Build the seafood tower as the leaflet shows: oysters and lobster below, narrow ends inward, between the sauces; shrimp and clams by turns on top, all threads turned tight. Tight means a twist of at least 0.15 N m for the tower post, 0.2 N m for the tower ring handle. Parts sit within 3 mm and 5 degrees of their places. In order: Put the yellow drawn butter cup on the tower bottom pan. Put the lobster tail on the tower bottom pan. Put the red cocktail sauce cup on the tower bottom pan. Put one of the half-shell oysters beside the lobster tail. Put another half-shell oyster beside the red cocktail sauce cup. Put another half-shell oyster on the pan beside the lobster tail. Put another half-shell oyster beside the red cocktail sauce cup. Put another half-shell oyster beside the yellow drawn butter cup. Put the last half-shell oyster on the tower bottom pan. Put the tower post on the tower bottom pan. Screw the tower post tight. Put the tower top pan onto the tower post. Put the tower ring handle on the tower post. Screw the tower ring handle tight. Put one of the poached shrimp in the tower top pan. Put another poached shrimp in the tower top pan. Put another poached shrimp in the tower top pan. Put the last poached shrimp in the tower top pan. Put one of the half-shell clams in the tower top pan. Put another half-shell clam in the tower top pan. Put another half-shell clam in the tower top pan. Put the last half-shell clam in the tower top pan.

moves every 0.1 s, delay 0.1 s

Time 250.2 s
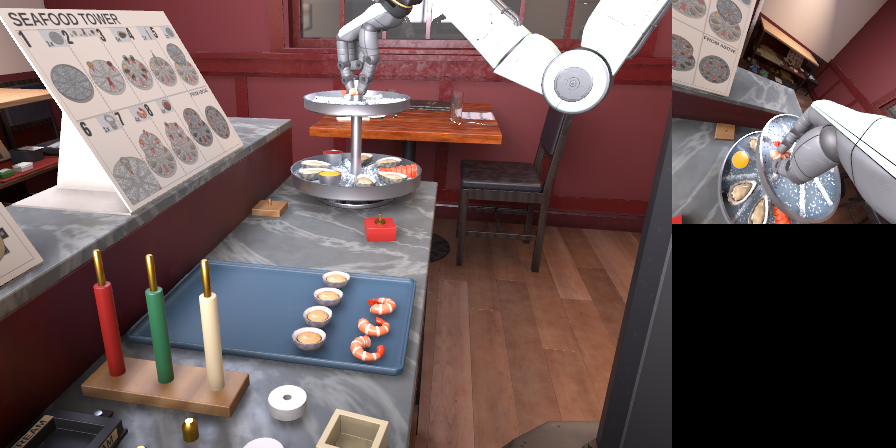C521 R510534531496600503428495569001t520541648i522570651m508553582r487550573e599526475

hold
hold
hold
hold
R499502500500501500500
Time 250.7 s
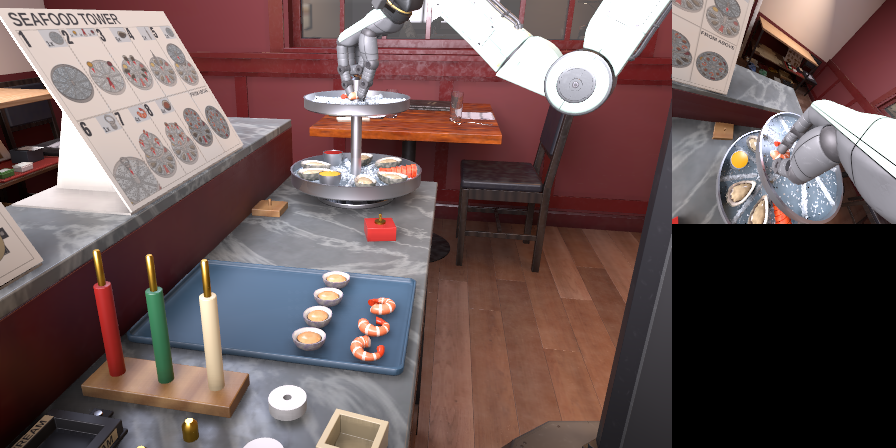C521 R510536532496600504428494570001t520541648i522570651m508553582r487550573e600526474

R499505501500502500500
R499509501500502500500
R500511500
R500509500500501500500
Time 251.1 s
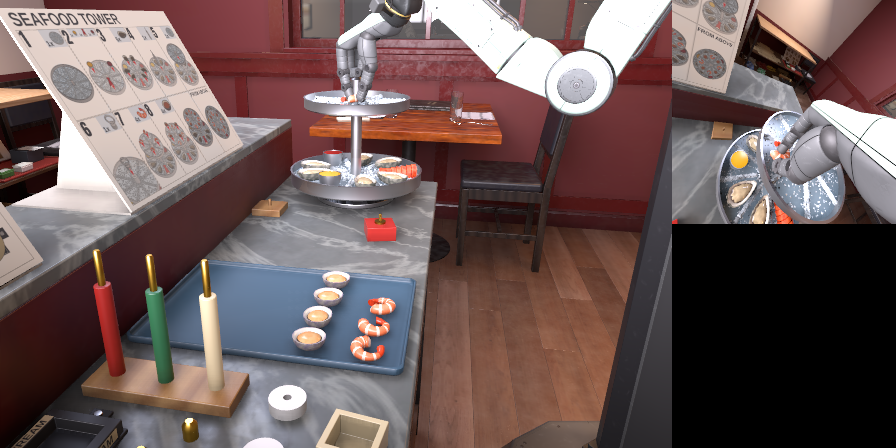C521 R510538532496600504430494571001t520541648i522570651m508553582r487550573e600526474

R500505500t501503500i500497499
Rt500501500i500499500
Rt500499500i500501500
hold
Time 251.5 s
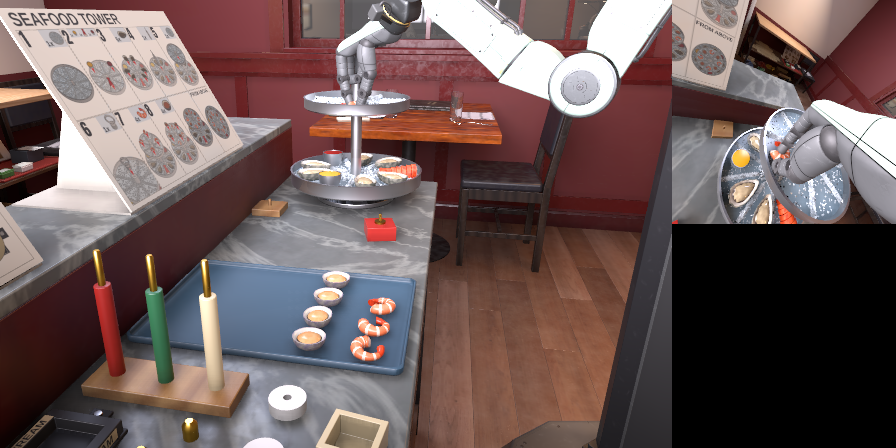C521 R510541532496600504431494572002t520540649i522570651m508553582r487550573e601527473

Ri500501500
Rt500499500i500501500
Ri500502500
Ri500503500m500500502r500500502
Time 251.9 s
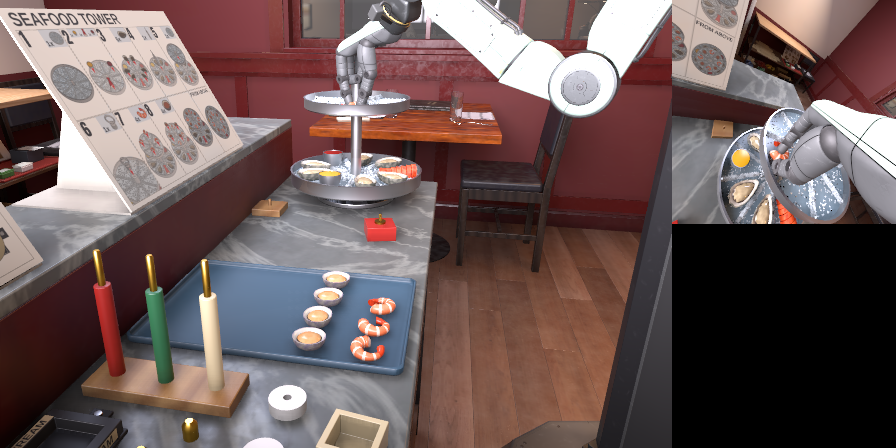C521 R510541532496600504431494572004t520539649i522572651m508553582r487550573e601527473

Ri499502500m500500503r500499504
R500498500t499501500r500499505
R500495500i499499499m500500503r500499504
R500493500m500500503r500500503
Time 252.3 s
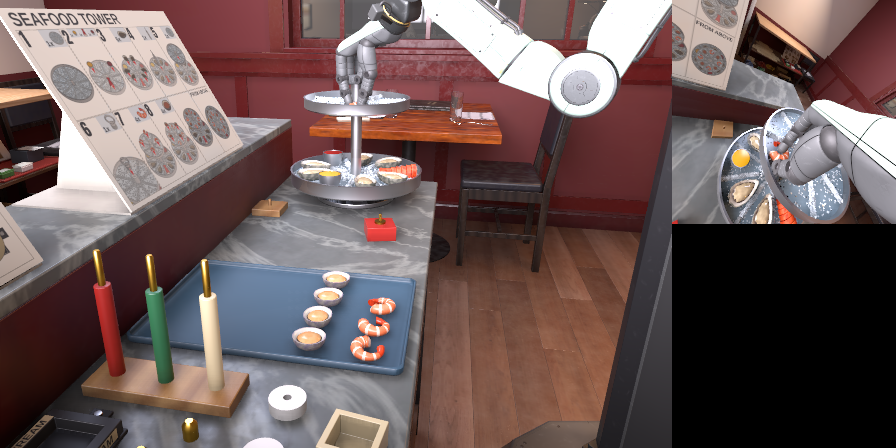C521 R510541532496600504431494572005t520539649i521574651m508553585r487549576e601527473

R500493500
R501495500m500500503
hold
R500500500
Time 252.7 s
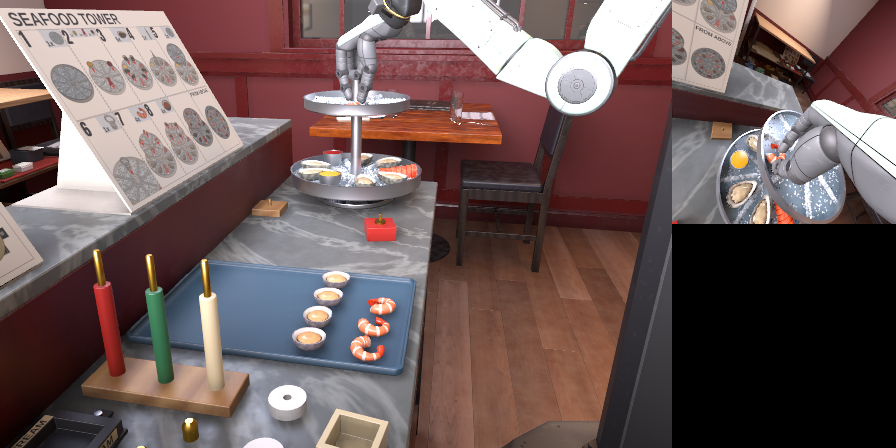C521 R510538532496600504431494572004t519540649i521573650m508553588r487549579e600526474

hold
R500499500
R500493499500499500500
R500487497500498500500t500498500i500502500
R500486490500496500500
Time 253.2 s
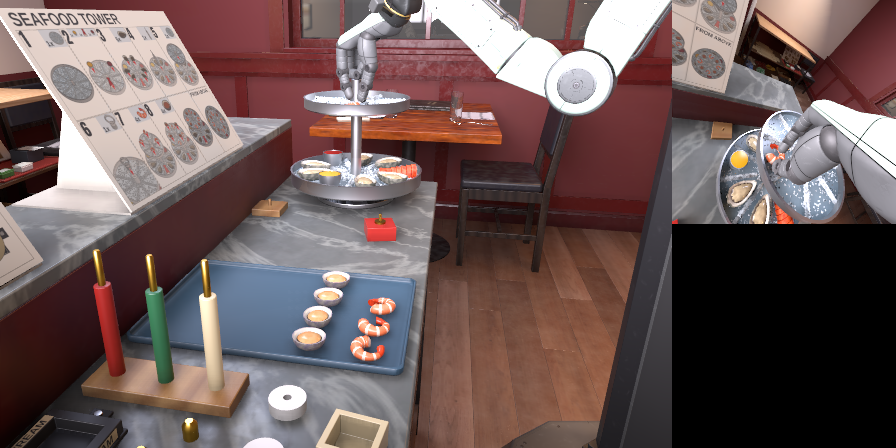C521 R510537532496600504430494571004t519540649i521573650m508553589r487549579e600526474

R500488481500493500500
R500496466500490500500
R500505453500487500500
R500513445499485499500
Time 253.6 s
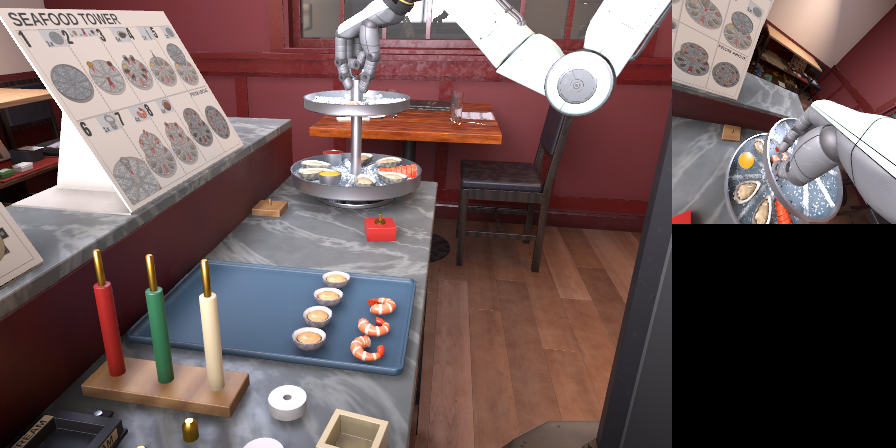C521 R510532523495600504423494564007t519538649i521574650m508553590r487549579e600527472

R500518443499483499500
R500521443499483500500
R500523444499483500500
R500525444499483499500
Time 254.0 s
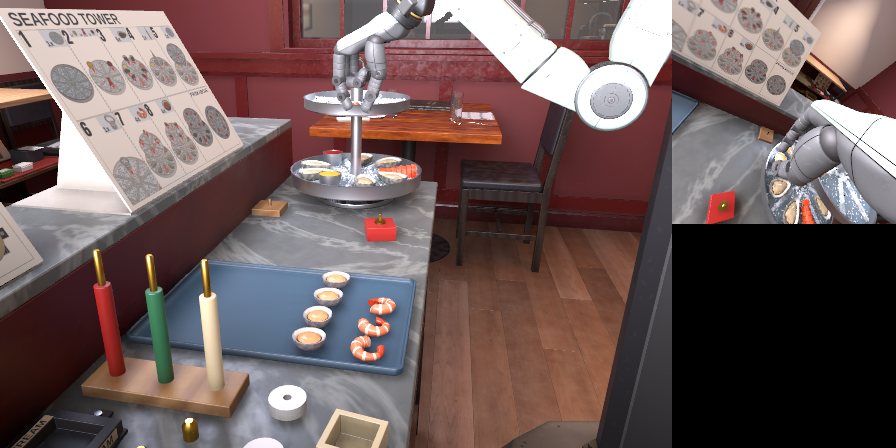C521 R510539499495600503410495544007t519538649i521574650m508553590r487549579e609531463

R500526444499484499500
R499527444499484500500
R499527444499483500500
R500528445499483500500
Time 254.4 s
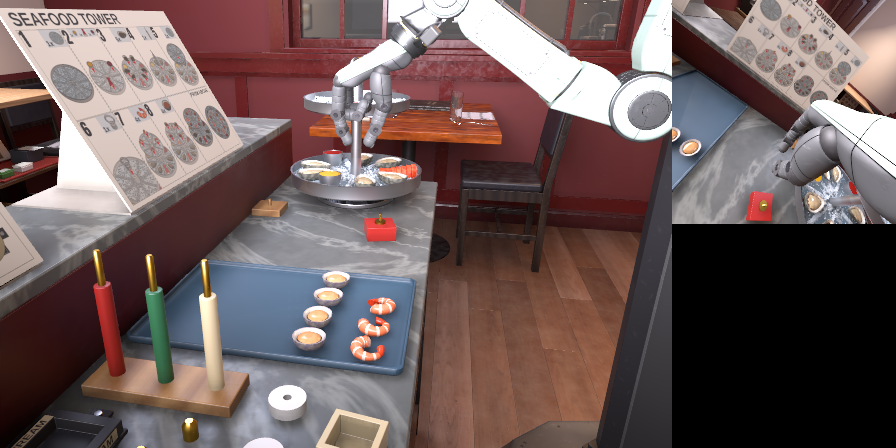C521 R509551474496600502402496520007t519538649i521574650m508553590r487549579e618533456

R500528445499484500500
R500529446499484499500
R500529446499483500500
R500530446499484500500
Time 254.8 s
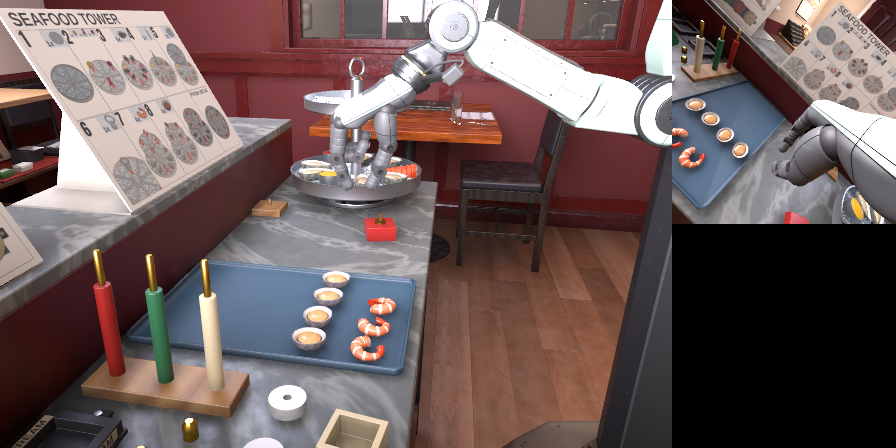C521 R509563450497600501400497495007t519538649i521574650m508553590r487549579e622534453

R500530445499484500500
R499530445499484500500
R499530447499484499500
R499528450499485500500
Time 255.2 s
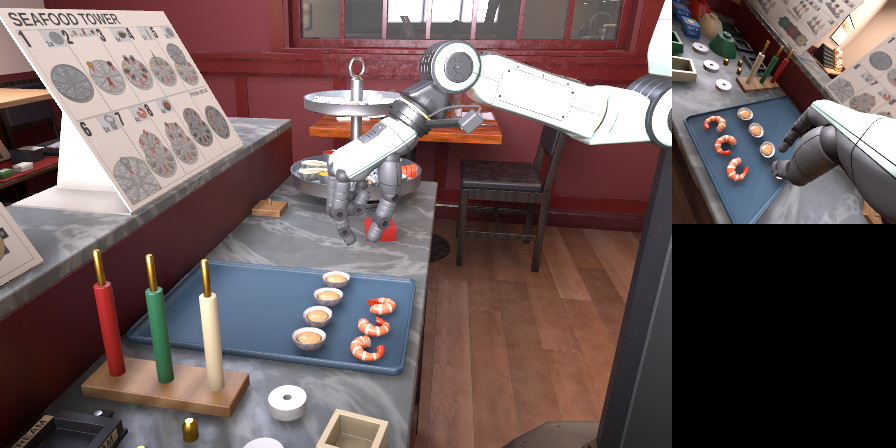C521 R509576426497600500405497470007t519538649i521574650m508553590r487549579e622534451

R499524456499487500500
R500518468499491500500
R499511481499495500500
R500506491499498500500
